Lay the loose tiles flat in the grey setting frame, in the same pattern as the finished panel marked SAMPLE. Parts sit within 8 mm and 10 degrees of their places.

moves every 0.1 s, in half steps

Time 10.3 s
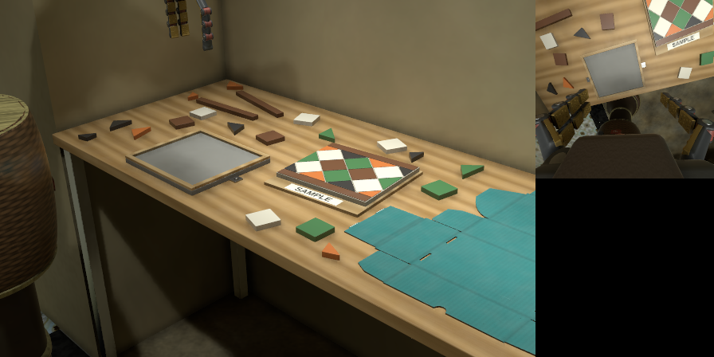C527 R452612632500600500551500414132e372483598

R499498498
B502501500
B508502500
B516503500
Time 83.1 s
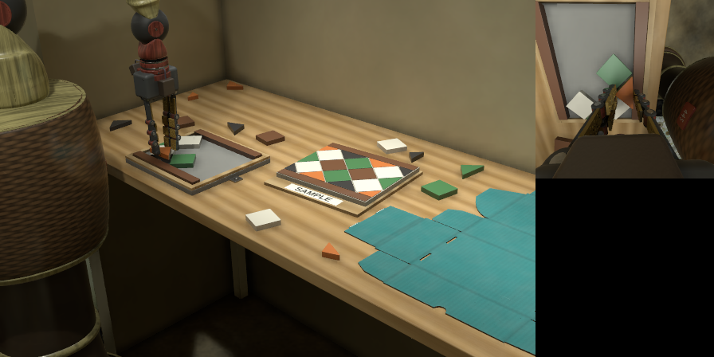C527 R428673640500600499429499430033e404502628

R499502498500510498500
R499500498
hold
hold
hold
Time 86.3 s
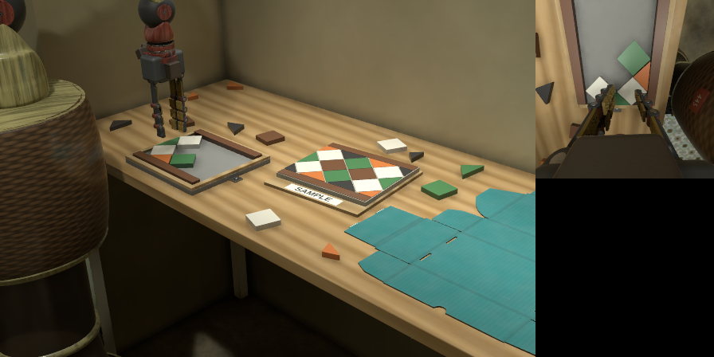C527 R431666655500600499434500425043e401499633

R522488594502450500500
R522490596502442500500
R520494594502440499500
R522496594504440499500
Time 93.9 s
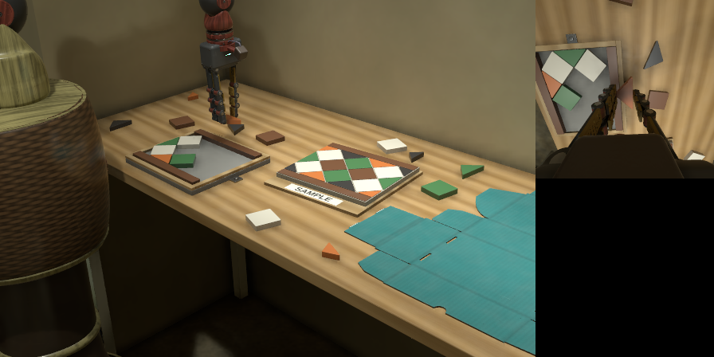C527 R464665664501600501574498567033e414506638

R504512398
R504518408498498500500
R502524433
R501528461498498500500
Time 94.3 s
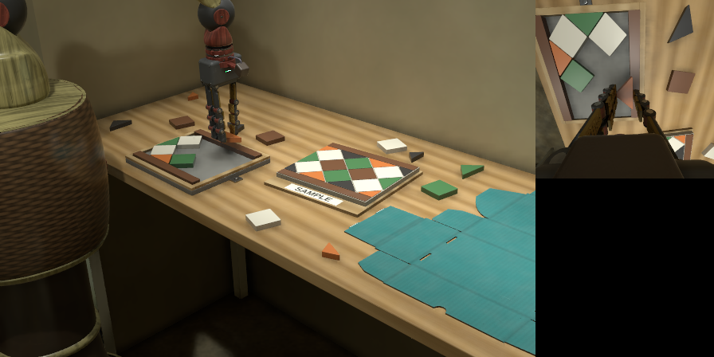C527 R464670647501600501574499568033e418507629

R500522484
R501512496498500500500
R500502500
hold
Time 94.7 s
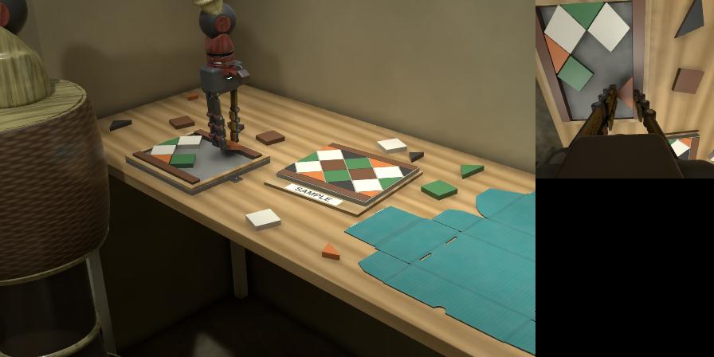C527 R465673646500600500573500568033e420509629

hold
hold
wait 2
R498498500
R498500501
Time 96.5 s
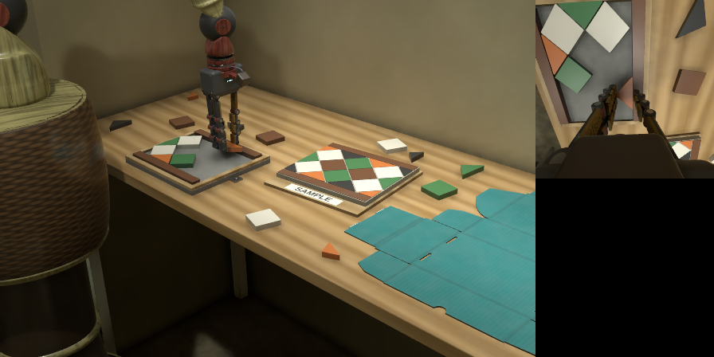C527 R465675646500600500573500568033e421510629

R499504498
R498504500
R498504500
hold
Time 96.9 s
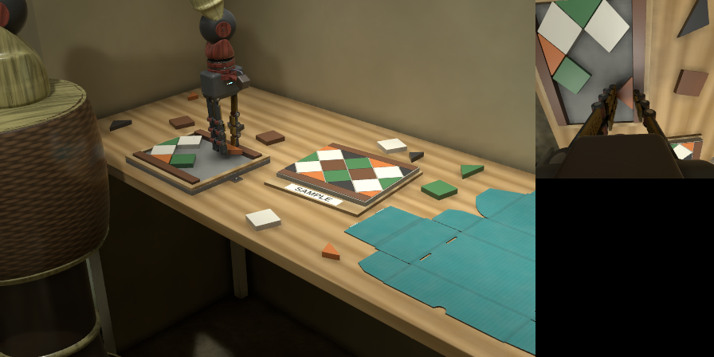C527 R465676646500600500573500568033e422512630

hold
hold
R499496498500500500510
R500496498500500500508
hold
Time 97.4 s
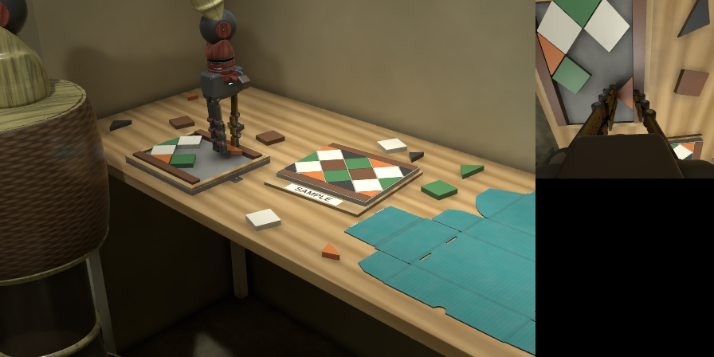C527 R465676646500600500573500568033e422512630

R498498500
hold
hold
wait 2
R499488498
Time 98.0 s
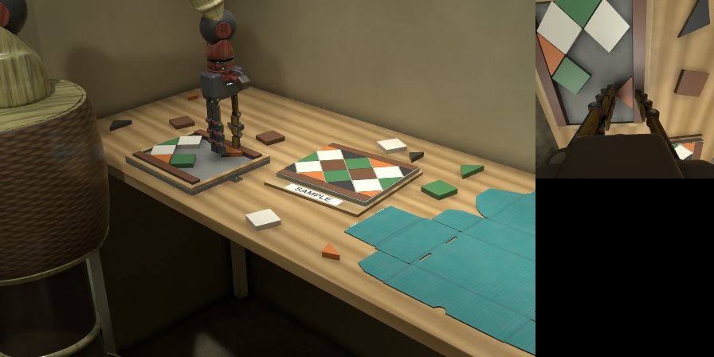C527 R465676646500600500573500568041e422512630

R498476501
R494462515
R488456534500500500495
R481460561500502500500
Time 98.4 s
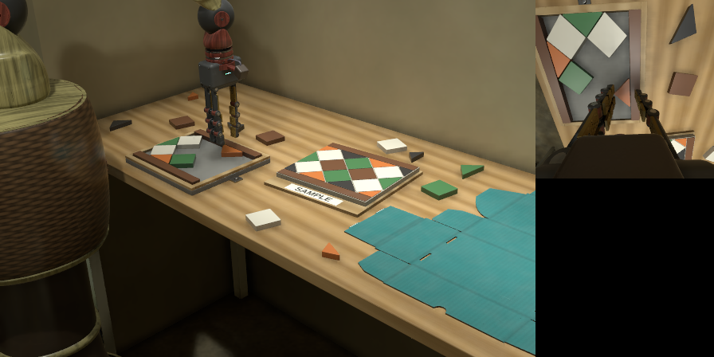C527 R464671649501600500573500568041e418507631

R475468586500506502500
R472478598500514502500
R469486600502520500500
R467492599502524500500
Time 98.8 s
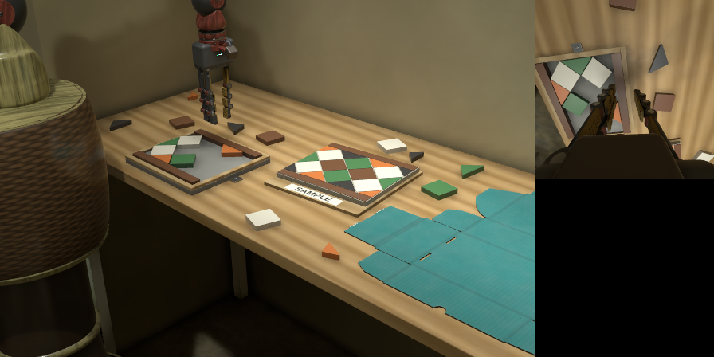C527 R458665670501600499579500561036e412505641

R469494600502524500500
R471496600504524501500
R470498598504526501500
R470498598502526500500
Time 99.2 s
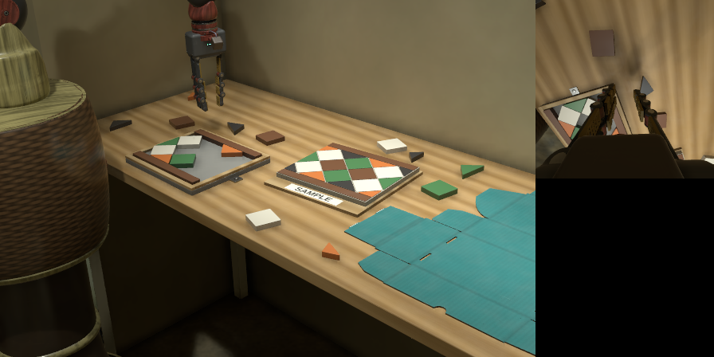C527 R452664690500600499588500547036e408508652

R469498600502524500500
R471496600502524500500
R472496598502524500500
R472498598502524500500
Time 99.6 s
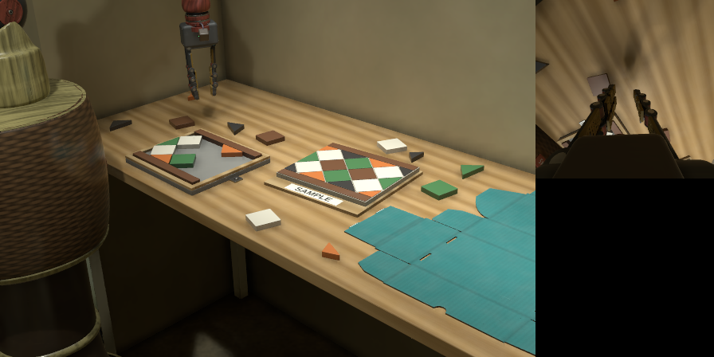C527 R445665714501600499596500528036e404512663

R471498600504524501500
R470500598504524501500
R470500598502524500500
R470506598502524500500
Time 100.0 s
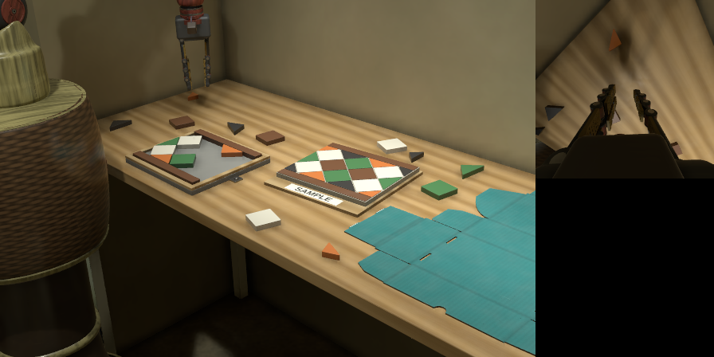C527 R439665736500600499600500510036e400519675

R472512596502524500500
R475522586502524500500
R478530575502524500500
R484536548502524499500
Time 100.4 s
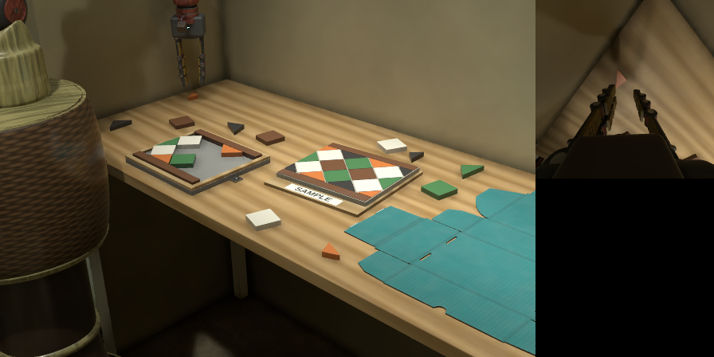C527 R434670756500600499600500492036e398530686

R492536523502522499500
R499526504502516500500
R500512498502508500500
R501502496
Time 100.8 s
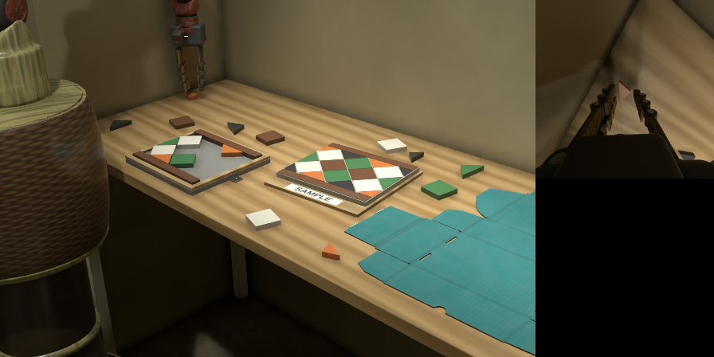C527 R433677760500600499598500480036e398535690

hold
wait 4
R499496496
hold
R499496496
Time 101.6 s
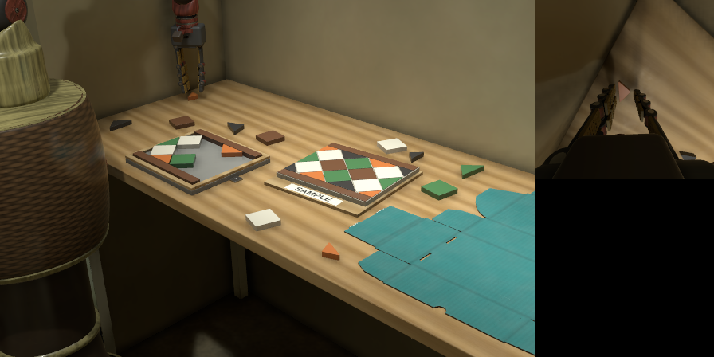C527 R433677760500600499598500480036e398535689

hold
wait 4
R499502498
R499510498502502500500
R499514498
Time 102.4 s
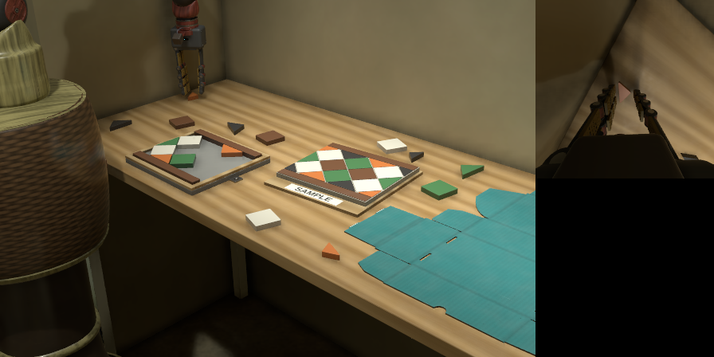C527 R433679759500600500598500479036e398536690

R499510496500500500481
R499504496
hold
R500496498
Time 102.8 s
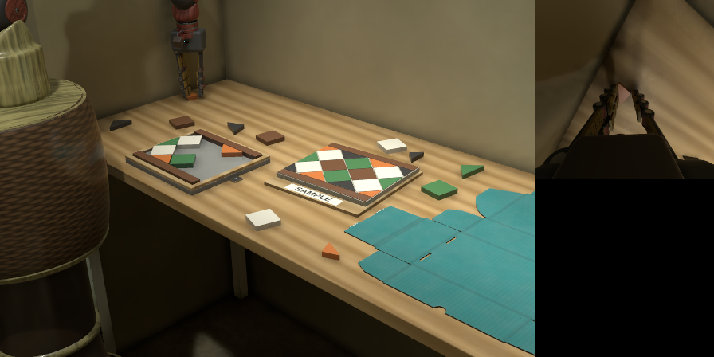C527 R433681759500600500598500479026e399538690

hold
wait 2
R499496498
R499496498502500500490
hold
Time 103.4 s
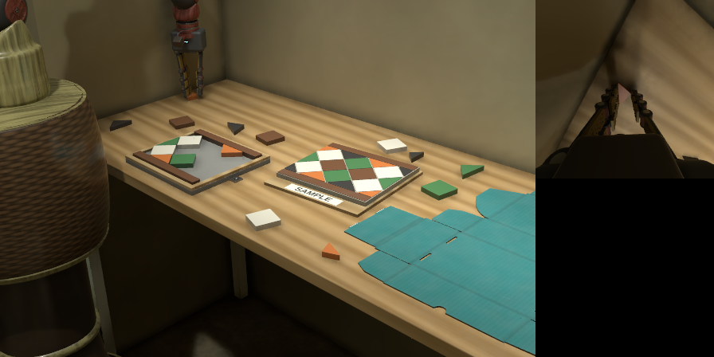C527 R433681759500600500598500479025e399538690

hold
R499486498
R499474496
R501456486
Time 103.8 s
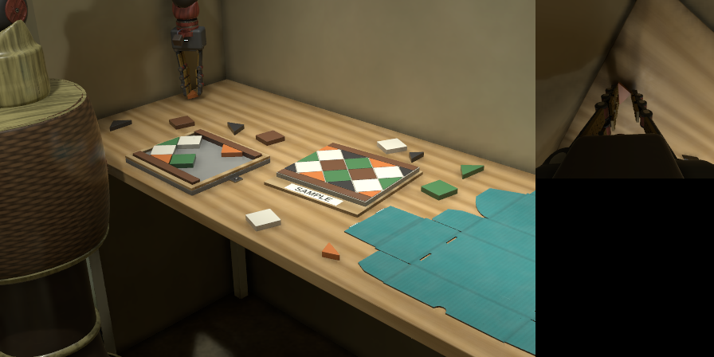C527 R433678759500600501598500479024e398536689

R501444469
R506440442500492500500
R509448414498482500500
R509464397498464500500
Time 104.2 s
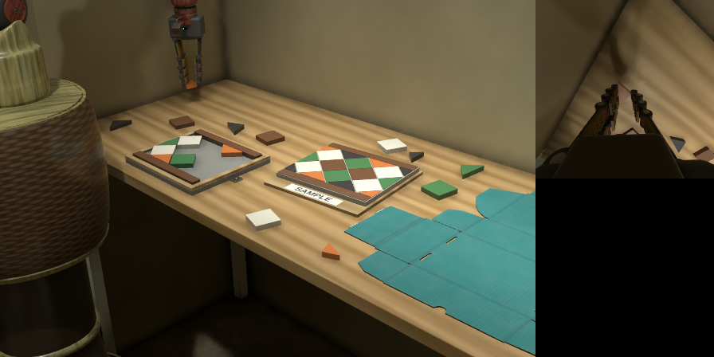C527 R434667748500600501599500485024e398523680

R510476393498450500500
R508486391498442500500
R510492391498438500500
R511496389498436500500
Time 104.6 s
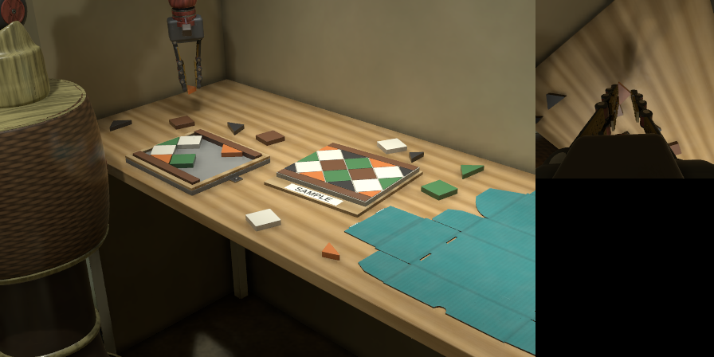C527 R436664725500600501596499527024e399513668

R511496389498438500500
R509498389498438500500
R509500389498436500500
R510502391498436500500
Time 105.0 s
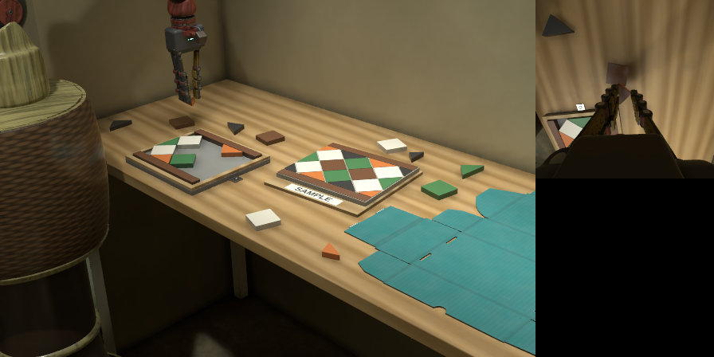C527 R438664701500600501573499568024e400507656

R510506393498438500500
R509512397498438500500
R508520407498438500500
R506526435498440500500
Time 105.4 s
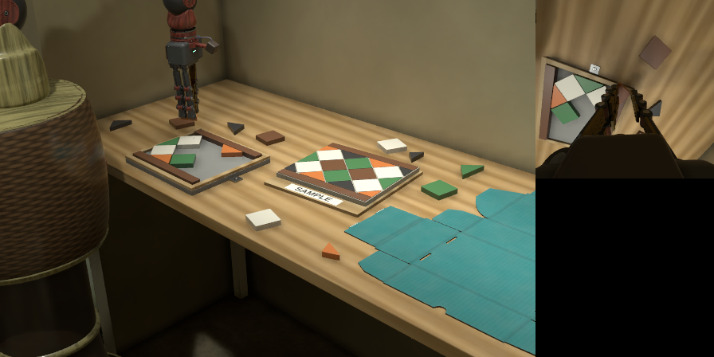C527 R440667679500600501534499594024e404505646

R503530462498444500500
R502522484500460498500
R499512494500478498500
R499504496
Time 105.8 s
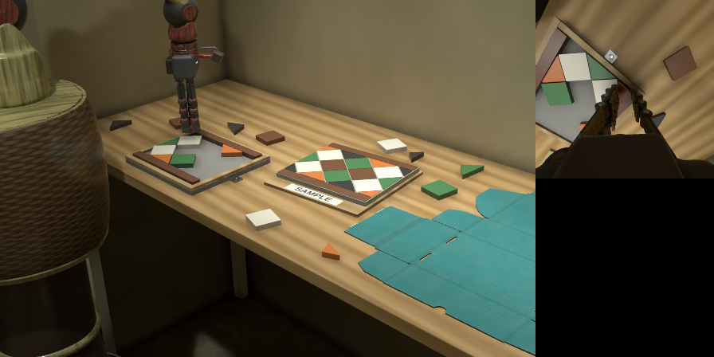C527 R441673675500600500505500600024e407507646

R499498498500498500500
R500496498
hold
hold
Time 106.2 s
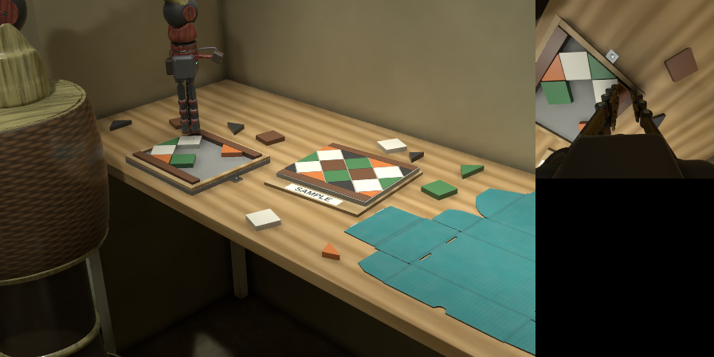C527 R441673674500600500504500600024e407508646

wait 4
R499498498
R499500498
R499504498
R500504498
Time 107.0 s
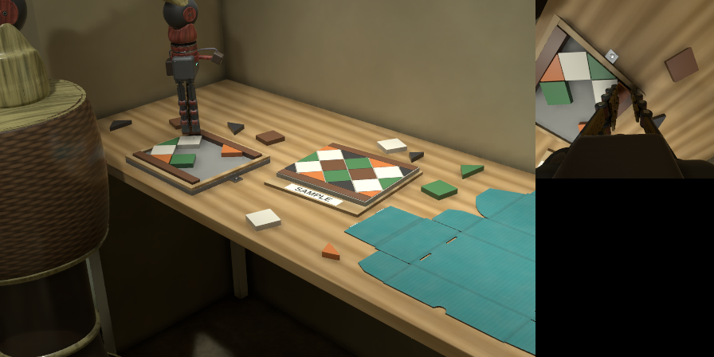C527 R441674674500600500504500600024e407508646

R500504498
R499504498
R499506498
R499506498
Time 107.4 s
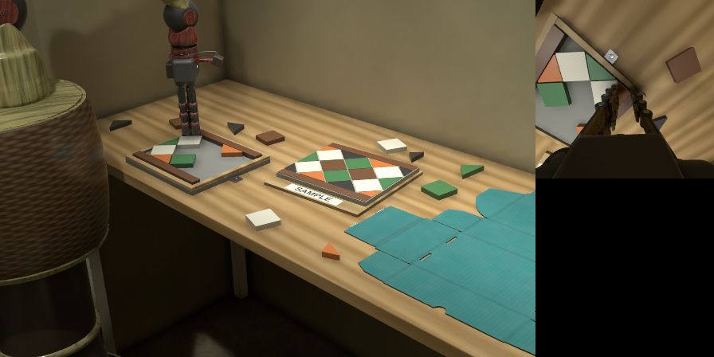C527 R441675674500600500504500600024e408510647

hold
R500498498
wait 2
R499498498500500500510
R499498498500500500507
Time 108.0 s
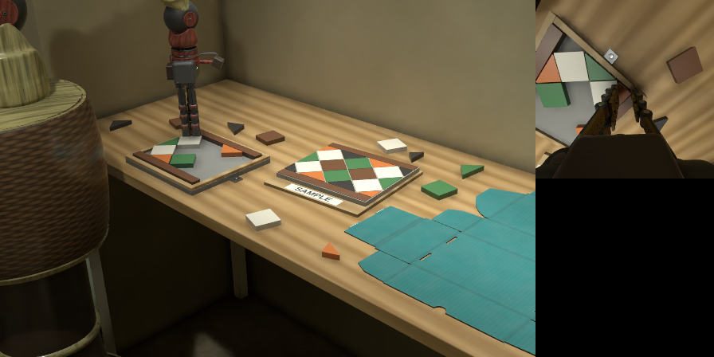C527 R441676674500600500504500600024e408510648

hold
R500496498
hold
hold
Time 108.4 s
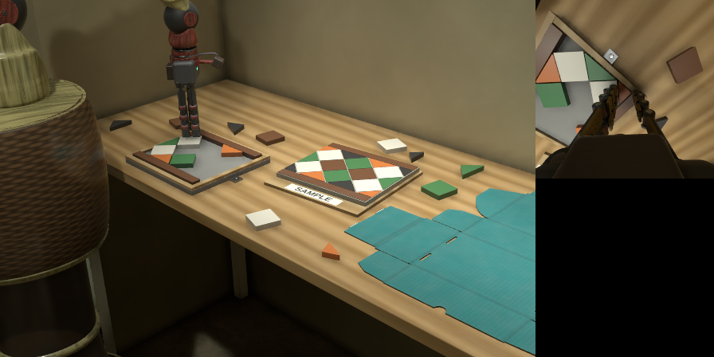C527 R441676675500600500504500600031e409510648

hold
hold
R499488498
R496476499
R482464500
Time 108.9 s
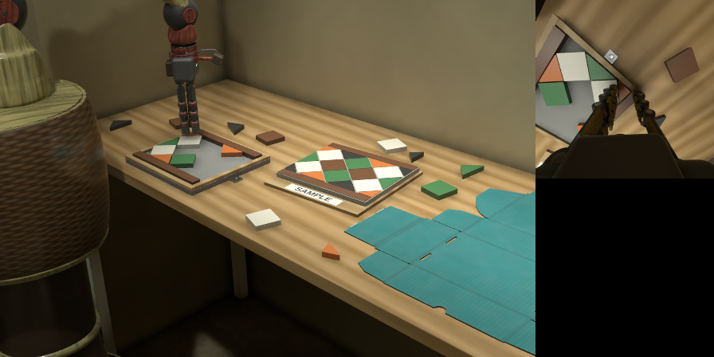C527 R440673675500600500504500600032e407509647

R462458503
R432460508
R408468513500498500500
R398480514500494500500
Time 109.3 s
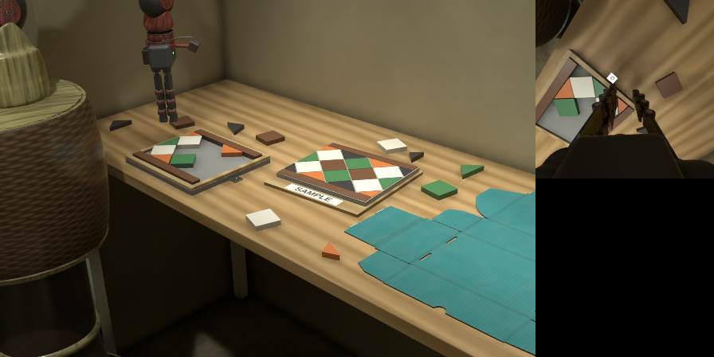C527 R427666677501600500503500600032e396501645

R395488516500492502500
R395494516500492502500
R396496514501492502500
R396498514501492502500
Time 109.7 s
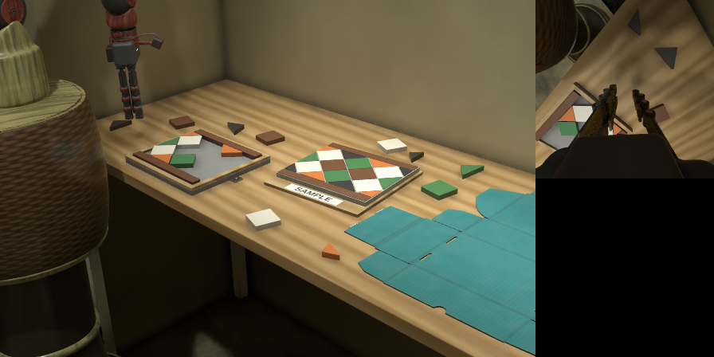C527 R402665681501600500497500600032e383498648

R396502514501492502500
R395508516501492502500
R397514516500492502500
R404522514499492504500
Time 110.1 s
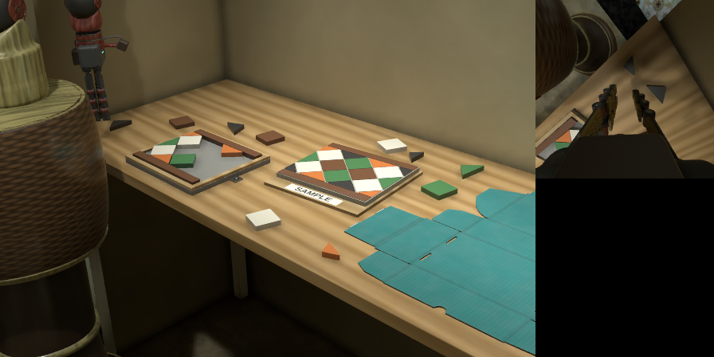C527 R380667686502600500491501600032e371498652

R417530511501492504500
R445536505501492502500
R470536503501492502500
R488528499
